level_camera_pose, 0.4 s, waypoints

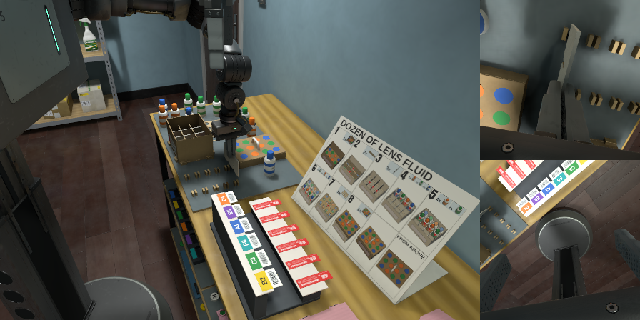R -28 168 554, 0 100 0, -9 0 -100, 110. L -26 623 922, 1 100 0, -92 1 -39, 2. Base. Camera 730, 0 58 82, 100 -1 0
R493542389500600500491500400110 L494656481501600500408501461002 B500500500

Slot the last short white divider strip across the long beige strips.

R493542388500600500491500400110 L485634488500600500430500429000
